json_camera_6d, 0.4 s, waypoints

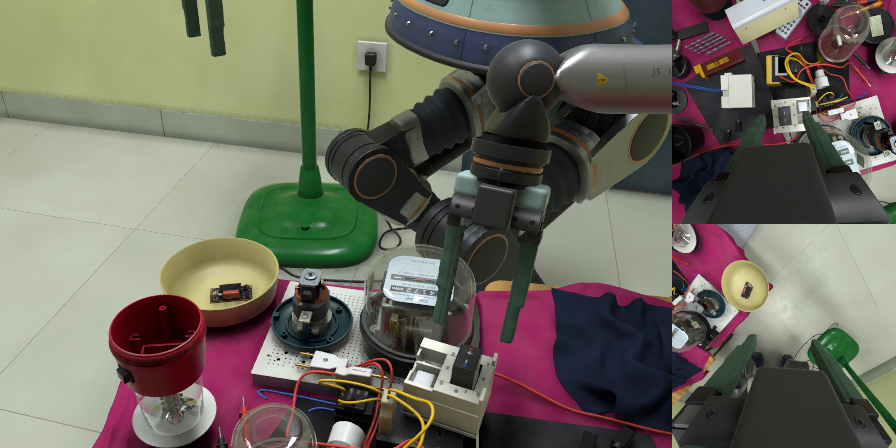R -172 -247 858, 0 83 55, -50 -48 72, 80. L 133 92 627, -15 96 23, -91 -22 35, 54. Camera 586, 0 -83 -55
{"right": {"position": [-0.172, -0.247, 0.858], "rotation": [-0.865, 0.280, -0.416, -0.501, -0.477, 0.722], "gripper": 0.080}, "left": {"position": [0.133, 0.092, 0.627], "rotation": [-0.385, 0.155, -0.910, -0.911, -0.224, 0.348], "gripper": 0.054}}

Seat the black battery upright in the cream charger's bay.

{"right": {"position": [-0.172, -0.247, 0.858], "rotation": [-0.865, 0.280, -0.416, -0.501, -0.476, 0.722], "gripper": 0.080}, "left": {"position": [0.136, 0.048, 0.609], "rotation": [-0.385, 0.157, -0.909, -0.911, -0.223, 0.348], "gripper": 0.080}}
